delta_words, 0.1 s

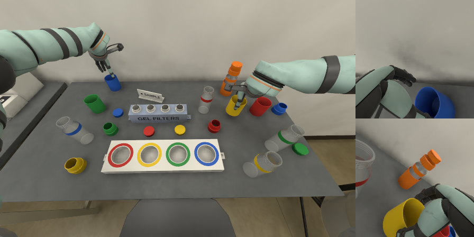R 241 350 337, 0 100 0, 39 0 92, 52, tips 13 6 105, 18 71 105, 3 72 105. L -349 346 532, 0 100 0, 77 0 -64, 73, tips 13 3 104, 18 -82 105, 4 -82 105. Base. Head 0 43. Camera 440, 0 81 58, 100 0 0

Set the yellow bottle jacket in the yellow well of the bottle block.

R left 38 up 28 near 22 cw 5 close 15t501521498i499486499m500492499 L right 0 tipaway 0t500500500i500500500m500500500 B500500500
